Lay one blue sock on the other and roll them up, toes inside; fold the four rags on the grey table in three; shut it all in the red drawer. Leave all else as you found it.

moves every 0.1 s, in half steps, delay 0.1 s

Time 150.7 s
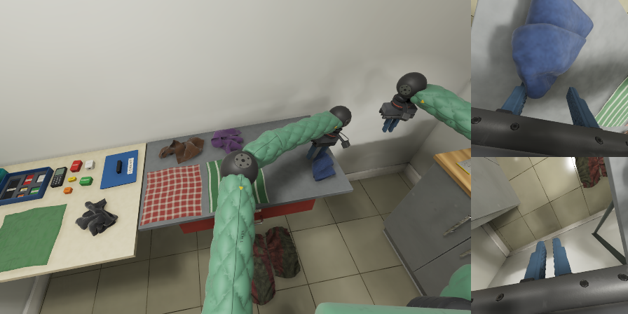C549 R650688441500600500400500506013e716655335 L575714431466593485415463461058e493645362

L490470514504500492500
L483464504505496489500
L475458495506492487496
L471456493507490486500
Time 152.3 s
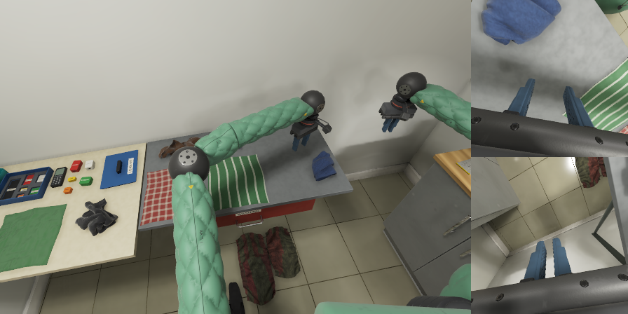C549 R649688441500600500400500506013e716655335 L554694428490599494422488439047e456633357

L428482464502476496500
L425482463503476498500
L427482462503478498497
L428482464502478496500
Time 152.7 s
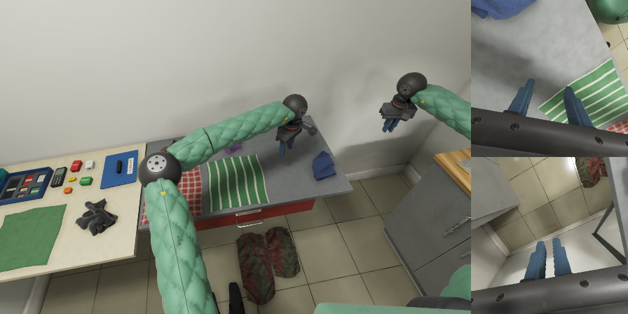C549 R650688441500600500400500506013e716655335 L539691420493600495434492426047e438631350

L428484464502478496500e436496468
L429484466503478498500
L429482466503478498500
L428482464503476498500
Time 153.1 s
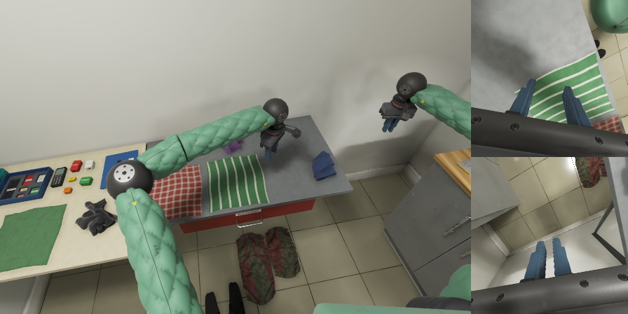C549 R650688441500600500400500506013e716655335 L523688412497600497447496415044e421628341

L428484464503476498496
L428484464503478498500
L431484465502478496500e444500456
L430490463501476497500e448498455
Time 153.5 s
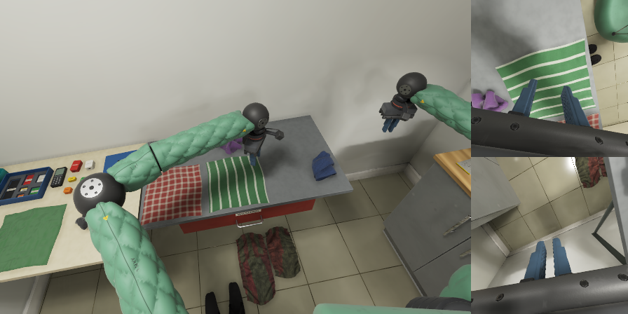C549 R650688441500600500400500506013e716655335 L507684405499600500463499407040e405627330

L427498460500476500497
L432502459500476500500
L432502459500474500500
L429502458500474500500
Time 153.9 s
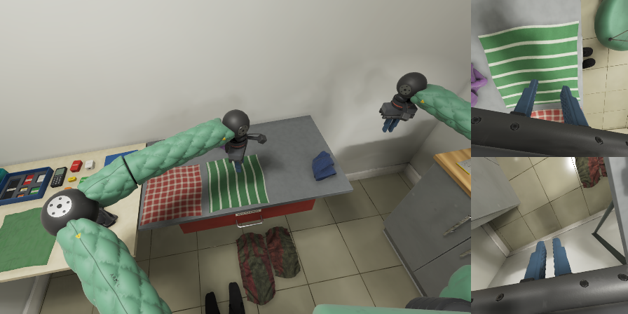C549 R650688441500600500400500506013e716655335 L492684397500600500481500402037e392627318

L429502458500474500497e454506449
L429502458498474501500e460502450
L429500458498474501500
L433502461500476500500
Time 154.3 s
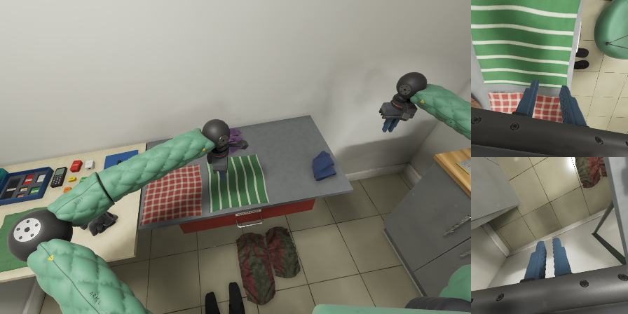C549 R650688441500600500400500506013e716655335 L476685388500600500501500400034e380627305

L436502461500478500500
L459500474500486500500
L484498491500494500497
L500498500500500500497
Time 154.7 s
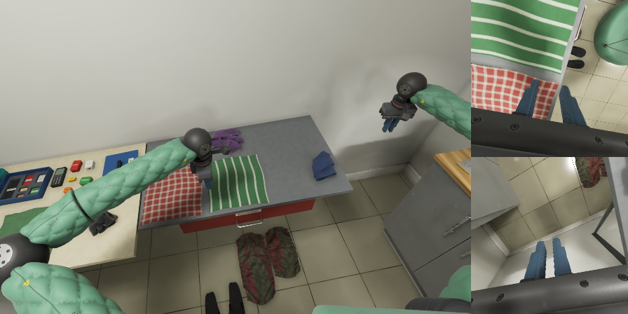C549 R650688441500600500400500506013e716655335 L464686381500600500516500401034e372630293

hold
L498498497500500500500
R498494497500500500500
hold
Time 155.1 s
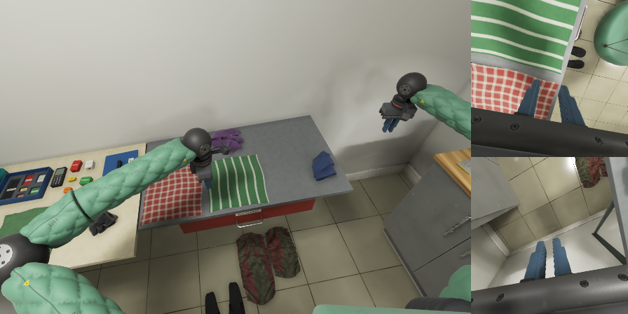C549 R650689441500600500400500506013e716655335 L464686381500600500516500401031e372630293

hold
hold
hold
R474506472496494501503
R450514447492486498504e494498509
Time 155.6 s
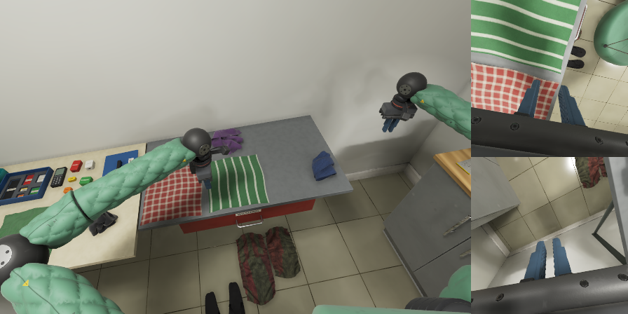C549 R649689440500600500400500506013e716655335 L464686381500600500516500401031e372630293

R443518440492484498500e494496509
R440518439492486498500
R443518440490486499500
R442520438490484499504
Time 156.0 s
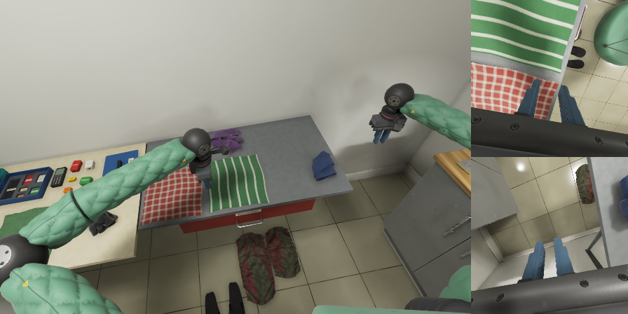C549 R636693427502600493400501494017e716655335 L464686381500600500516500401031e372630293

R443518440490484499500
R443518440490486499500
R440518439490486499500
R443518440490484499504
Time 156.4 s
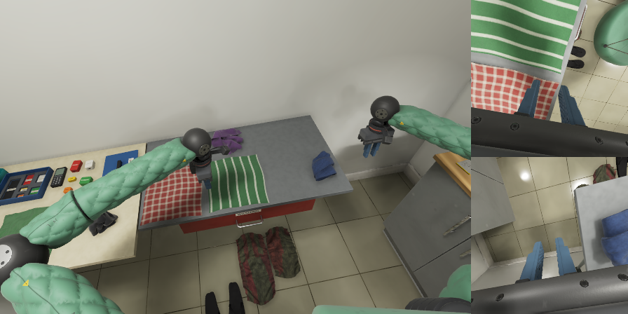C549 R624698414504599486402501483021e715656337 L464686381500600500516500401031e372630293

R443518440490484499500e482498527
R446516445493486500500e484492523
R467508465496492501500e486496519 Le507500510
R488500486
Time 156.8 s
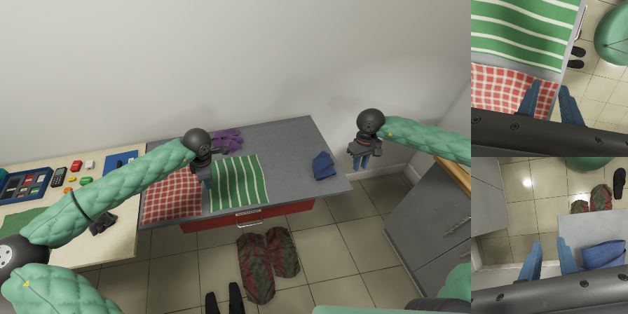C549 R612703402506598481404500471025e713655340 L464686381500600500516500401031e372630293

L502494499
hold
hold
hold
R479498497511506502500
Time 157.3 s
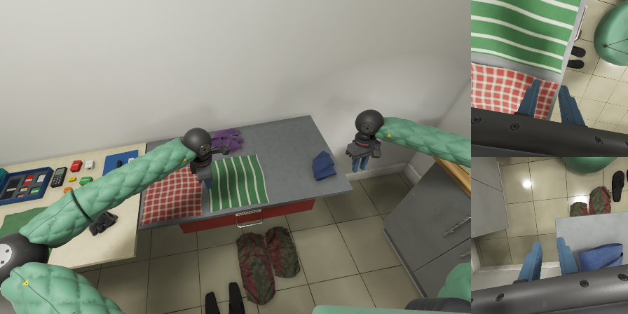C549 R612703402506598480404500472025e712656341 L464686381500600500516500401031e372629294

R460502498524512503503
R454502499527512504500
R454502499527512504500
R454502499528514506500
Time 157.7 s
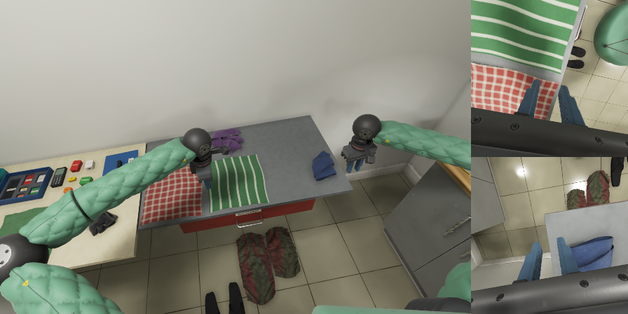C549 R605704402503600493402501478028e712656341 L464686381500600500516500401031e372629293

R454500499528514506500
R456500498527514504500
R456500498527512504500
R454500499528512506503
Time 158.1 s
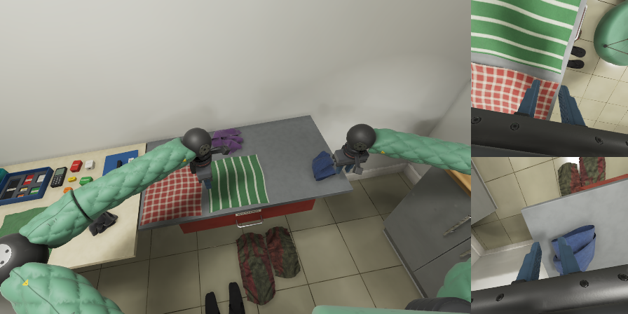C549 R595705402500599514401502489028e710656344 L464686381500600500516500401031e372629294

R460500501527512504500e482496524
R476498499516508502500e488494518
R491496497
hold
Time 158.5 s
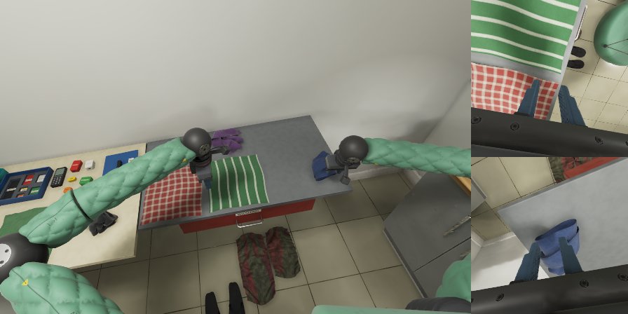C549 R587705403499595530400500497031e707655347 L464686381500600500516500401031e372629294

hold
hold
hold
R487498499500514500500
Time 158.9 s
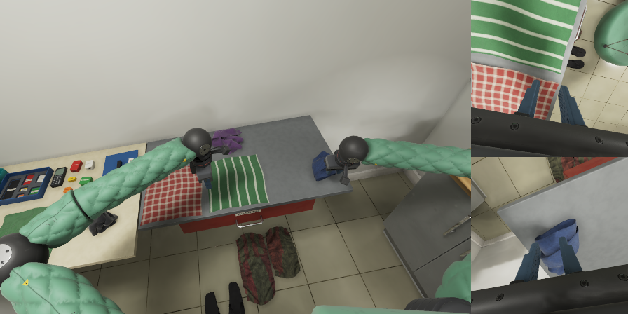C549 R587705402499595530400500497031e708655347 L464686381500600500516500401031e372629294

R477498498500528500500
R474498498500532500500
R474498498500532500500
R474498498498532501500
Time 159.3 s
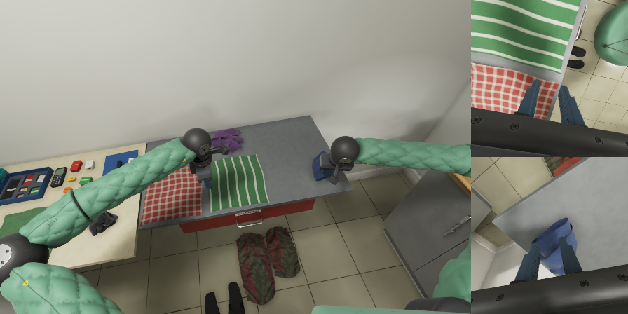C549 R583706403505595530401500517031e703654353 L464686381500600500516500401031e372629294

R473498496498532501500
R473498496500532500500
R474498498500530500500e458490538
R474498498498530501500
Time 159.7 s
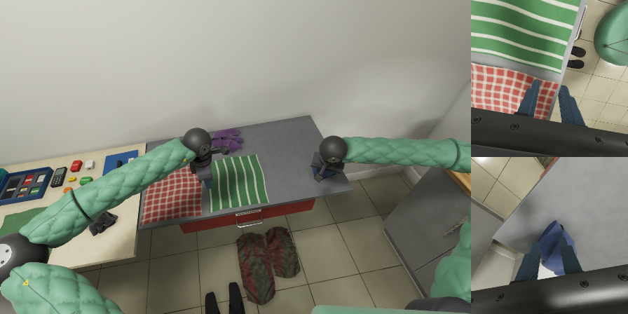C549 R577706402511596527409499540031e695653360 L464686381500600500516500401031e372629294

R473498496498532501500
R473498496500532500500
R473498496500530500500
R475498495500530500500
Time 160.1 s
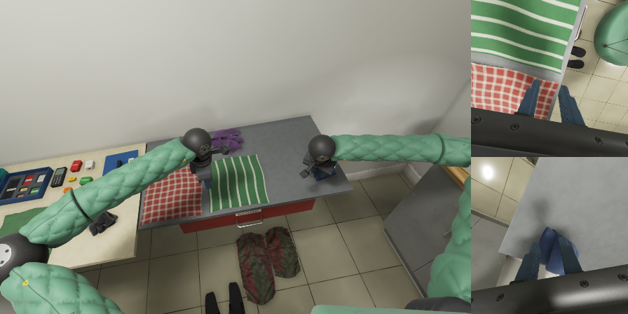C549 R572706402517596523421499561031e687651367 L464686381500600500516500401031e372629294

R476498497500532500500
R473498496499532503500
R473498496499532503500
R474498498500530500500e460496527
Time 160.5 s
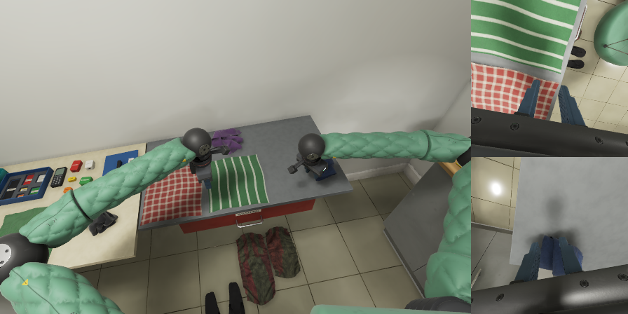C549 R566707402520596517438499578031e680651373 L464686381500600500516500401031e372629294

R473498496500532500500e462496526
R472498494498532501500e459500525
R476498497498528501500
R484496498500518500500
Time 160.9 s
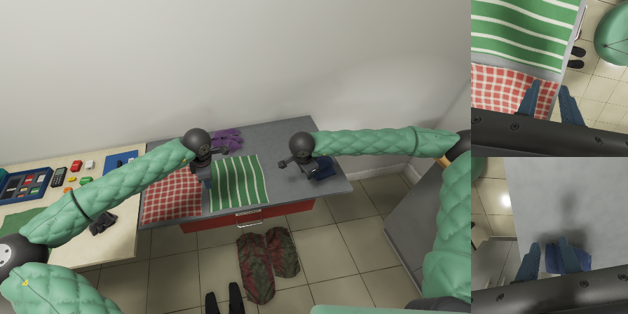C549 R560707401524597511459500591031e673650377 L464686381500600500516500401031e372629294

hold
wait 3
R499498498
hold
R502498499
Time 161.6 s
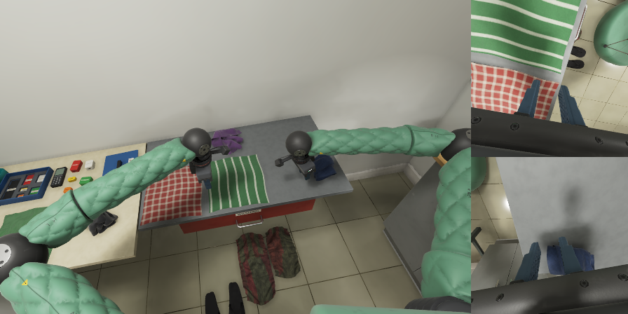C549 R559707401524597510463500593031e670650379 L464686381500600500516500401031e372629294

hold
R501498497
hold
R503496501 L504498499500502500503
R522488512499500506500 L526498509503514501500
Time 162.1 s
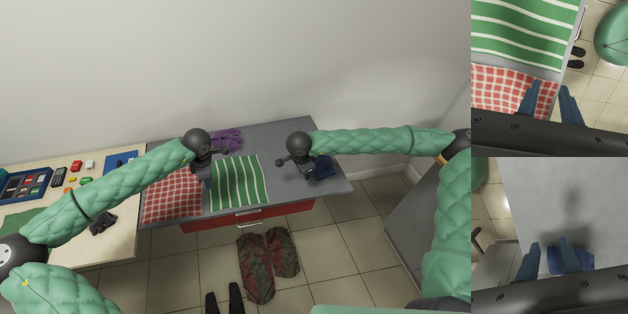C549 R559707401524597510463500593031e670650379 L464686381500600500516500401031e372629294

R542480523497500509500 L549498520504526499505
R555476528495500511500 L563498526506532498500
R552478528495500511500 L562498524506532498503e533502550
R549476527496500512500 L560496525506532498500e536500550
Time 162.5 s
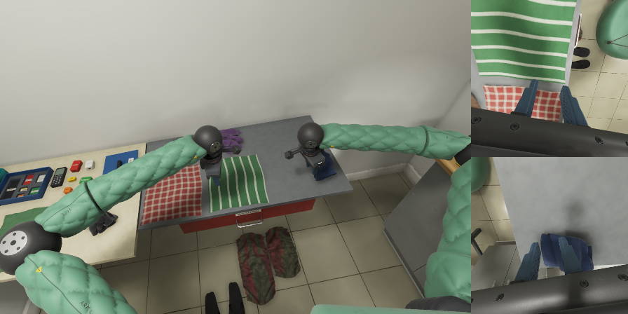C549 R568703407518598507463500593031e679651373 L475686386501600503497503400039e377629301

R548476526498500511500 L559496523506532498500e535504549
R549478527497500509500 L559498523506532498500
R549476527495500511500 L559498523506532498504
R549476527495500511500 L559498523506532498500
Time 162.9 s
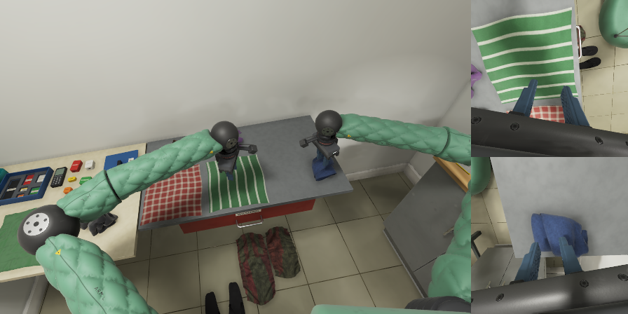C549 R580699413509599504463500593031e690652365 L488686391503600507472508404043e384628310

R547476527497500509500e525498476 L559498523508532497500
R548476528497500509500 L557498524508532497500
R549476527497500509500 L559498523506532498504e543508546
R547486524 L567504521507532496500e544516548
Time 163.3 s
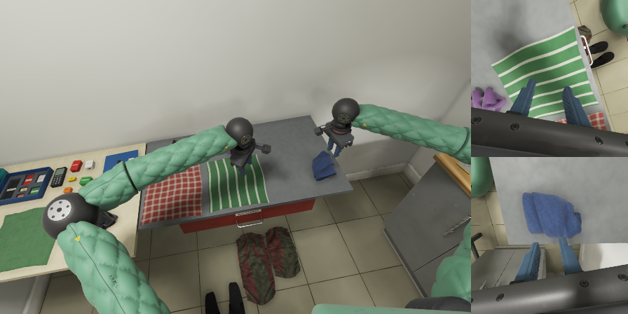C549 R591694420502600500463500593031e698652358 L501686397507599511450513414047e392630320

R545494521 L572510522506530491500e540526545
R545496521500500500500 L572514522505532489500
R545496521 L570512523506530491505
R545496521 L572512522506530491500
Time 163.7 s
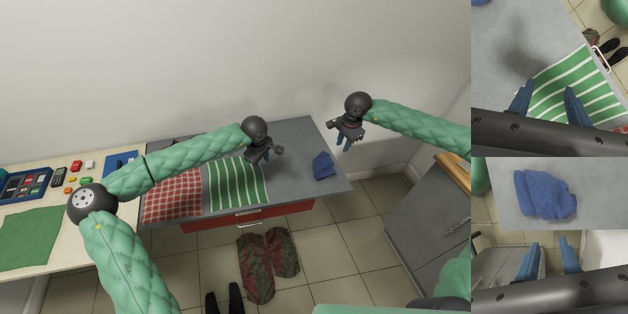C549 R601694425500600500463500593031e702653353 L517689403515598512431519430052e400633329

R544496519 L573510519506530491500
R545496518 L574514521505532489500
R545496521 L574512521505532489504e553536544
R543496522 L573512519506530491500e554532541
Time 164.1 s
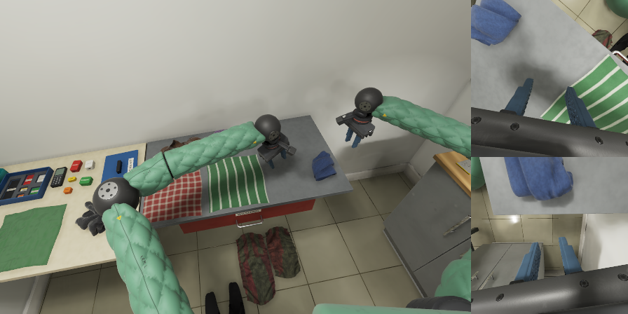C549 R612694430500600500463500593031e706655349 L534692408524596511419526448056e410640338

R544496519 L573510519506530491500e555534540
R547496519 L574512521505532489500
R544496519 L572512522505530489504
R545496521 L573512519506530491500
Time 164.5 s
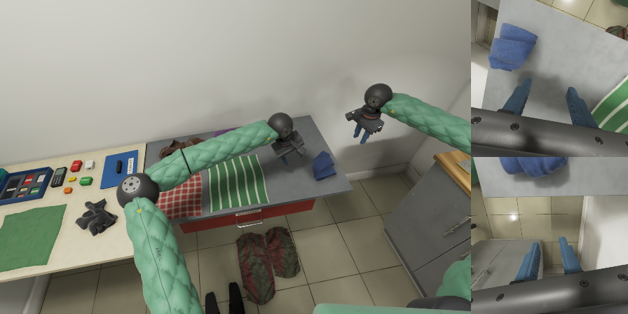C549 R622694435500600500463500593031e709655346 L550695413533594507411534470060e420646345

R545496521 L574512518506530491500
R545496521 L572512517505530489500
R540496517e500500500 L564510517506528491500
R526494509e500498500 L543504510504518495500
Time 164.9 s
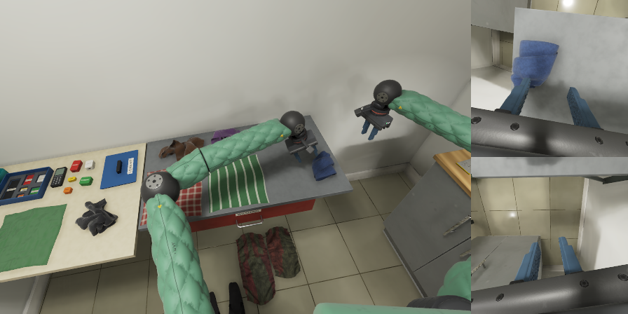C549 R632694440500600500463500593031e710656343 L566699418541591502409541492060e433654352

Re496498505 L513498501502506499503
hold
hold
hold
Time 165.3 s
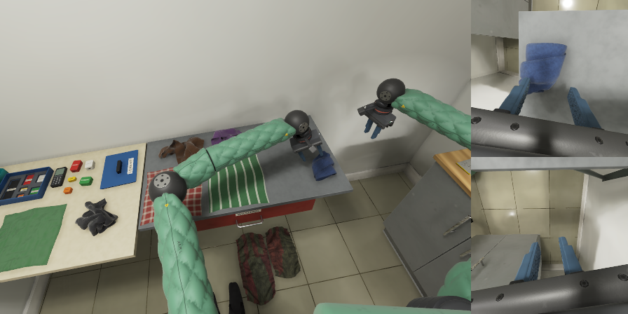C549 R634693441500600500463500593031e711656342 L570699419542591501409542498063e437657354

hold
hold
R499496498
hold
hold
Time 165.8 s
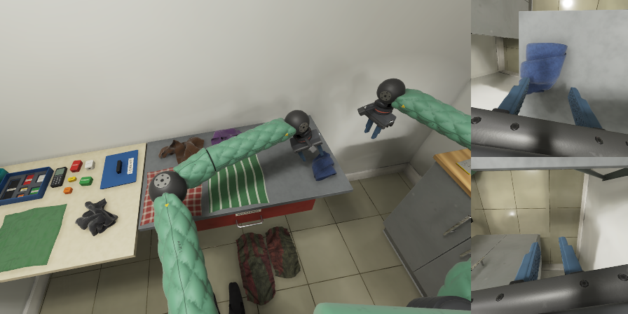C549 R634694441500600500463500593031e711656342 L570699419542591501409542498063e438657354

hold
hold
R498496497
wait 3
L501498497
L502504496
L502508496
L503508498
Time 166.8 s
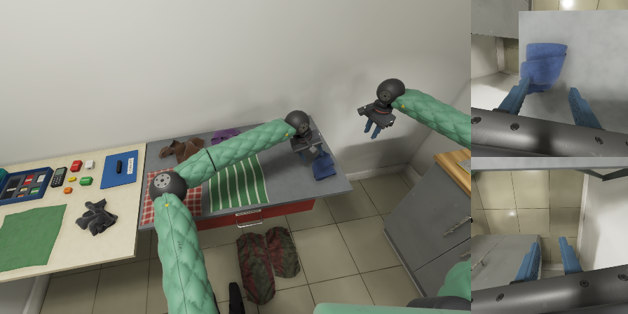C549 R634694441500600500463500593031e711656342 L570700418542591501409542497063e438657355

L503506498
L503506498
L502508496
L504508495
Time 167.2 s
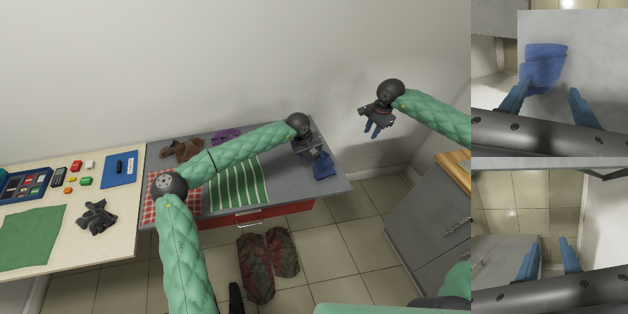C549 R634694441500600500463500593031e711656342 L571702419542591501409542497063e438658355

L504506495
L503506498
L503506498
L503506498501500497500
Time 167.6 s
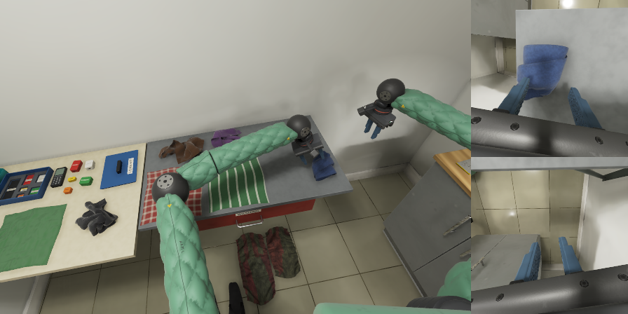C549 R634694441500600500463500593031e711656342 L572705418542591501409542497063e439659355

L504506495
L502508496500500500500
L503506498
L505506497
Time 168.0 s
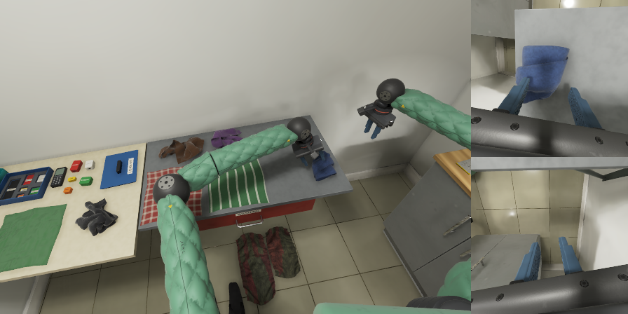C549 R634694441500600500463500593031e711656342 L573707418542591501409542497063e439661355

L505508497
L502508496
L502506496
L503506498e513510506
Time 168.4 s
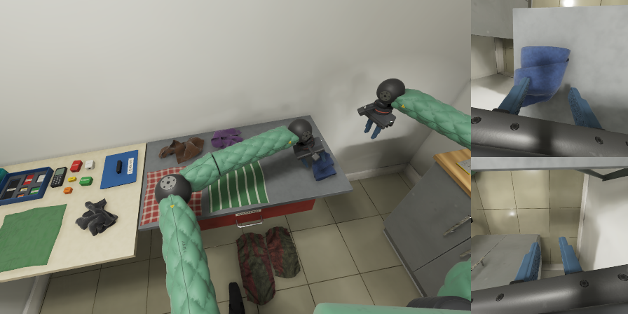C549 R634694441500600500463500593031e711656342 L574709418542591501409542497063e440662356

L503508498e513508506
L502508496
L502506496
L503506498
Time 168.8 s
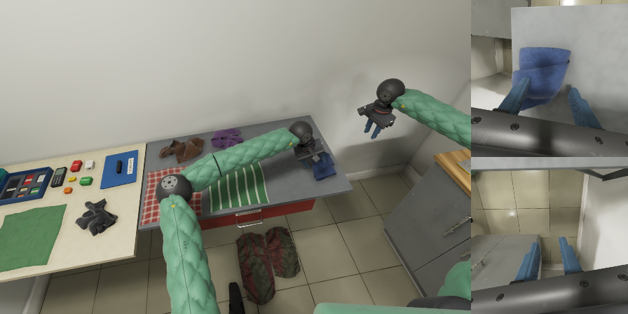C549 R634694441500600500463500593031e711655342 L575711418542591501409542497063e441662356

L503508498
L502508496
L502506496
L503506498
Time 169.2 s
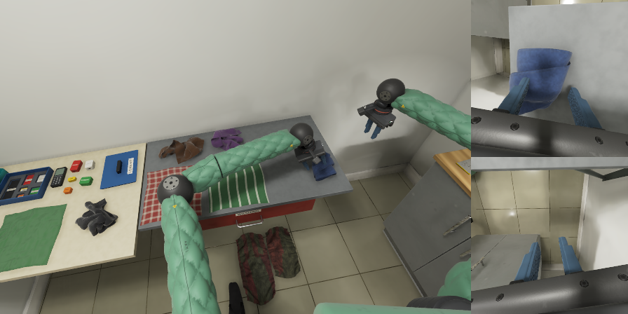C549 R634694441500600500463500593031e711655342 L576714417542591501409542497063e441664356

L503506498
L503506498
L503506498
L504506495502500499500
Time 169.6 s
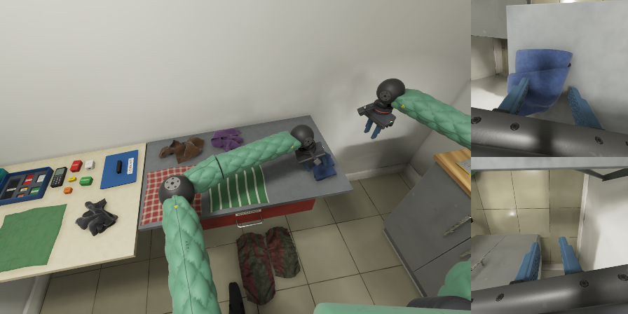C549 R634694441500600500463500593031e711655342 L577716417542591501409542497063e442665356

L504506495
L501504497
hold
hold
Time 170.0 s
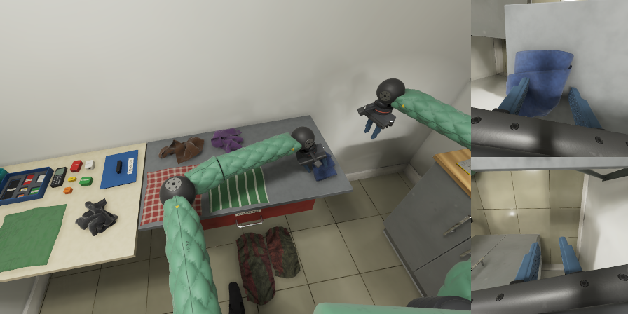C549 R634694441500600500463500593031e711655342 L578718417543590501410543498063e443666356

L499498498500500500489
hold
L501496497
hold
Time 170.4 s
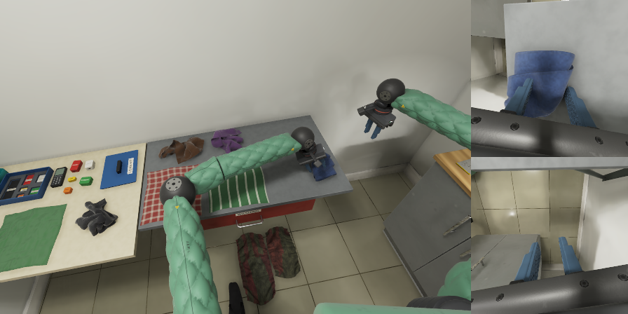C549 R634694441500600500463500593031e711655342 L578718417543590501410543498052e443666356

L498496497500500500489
hold
L499496498
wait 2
L499496498500500500490
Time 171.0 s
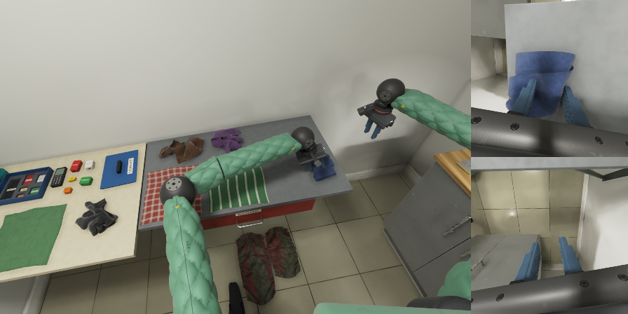C549 R634694441500600500463500593031e711655342 L578718417543590501410543498041e443666356

hold
hold
hold
L498498497500500500490
hold
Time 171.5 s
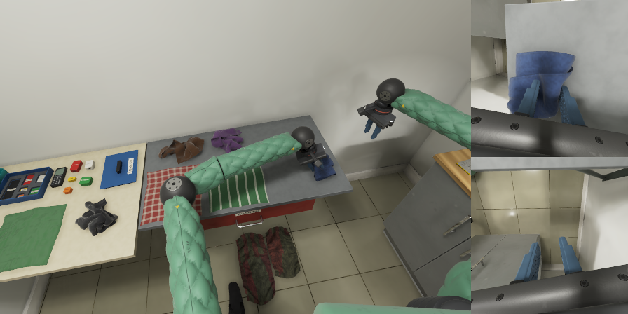C549 R634694441500600500463500593031e711655342 L578718417543590501410543498031e443666356

L499496498500500500497
hold
L501496497500500500491
hold
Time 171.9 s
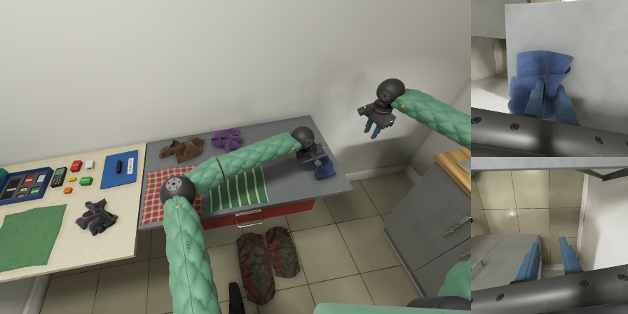C549 R634694441500600500463500593031e711655343 L578718417543591501410543498019e443666356

L498498497502500499494
L498498497502500499494
hold
L499498498
